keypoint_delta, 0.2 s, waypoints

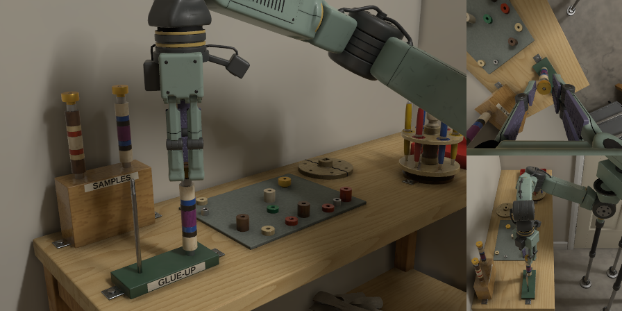R -68 221 671, 0 100 0, 7 0 -100, 30. Camera 374, -1 30 95, 100 2 0

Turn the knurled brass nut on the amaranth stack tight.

R499501501463499477539499521
